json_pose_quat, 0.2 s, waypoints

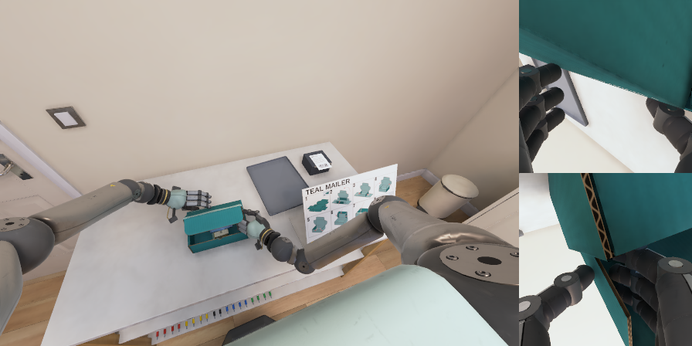R 544 -101 903, 90 35 -27, -30 93 22, 12, tips 0 -19 144, 23 7 145, 0 11 145, -23 13 146. L 648 50 898, -3 -73 -68, 31 64 -70, 76, tips 0 47 145, 23 -47 147, 0 -46 147, -23 -46 146. Base. Head -20 47. Camera 131 -28 1598, 64 -23 -73, -34 -94 0
{"right": {"position": [0.544, -0.101, 0.903], "rotation": [0.579, -0.058, 0.793, 0.179], "gripper": 0.012, "thumb": [0.000, -0.019, 0.144], "index": [0.023, 0.007, 0.145], "middle": [0.000, 0.011, 0.145], "ring": [-0.023, 0.013, 0.146]}, "left": {"position": [0.648, 0.050, 0.898], "rotation": [0.048, 0.151, 0.905, -0.396], "gripper": 0.076, "thumb": [0.000, 0.047, 0.145], "index": [0.023, -0.047, 0.147], "middle": [0.000, -0.046, 0.147], "ring": [-0.023, -0.046, 0.146]}, "base": [0.000, 0.000, 0.000], "head": [-0.349, 0.820]}

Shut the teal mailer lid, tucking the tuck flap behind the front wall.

{"right": {"position": [0.509, -0.105, 0.905], "rotation": [0.581, -0.080, 0.786, 0.195], "gripper": 0.021, "thumb": [0.000, -0.021, 0.145], "index": [0.023, 0.017, 0.147], "middle": [0.000, 0.018, 0.147], "ring": [-0.023, 0.017, 0.147]}, "left": {"rotation": [0.049, 0.151, 0.905, -0.395], "thumb": [0.000, 0.048, 0.145], "index": [0.023, -0.046, 0.147], "middle": [0.000, -0.045, 0.147]}}
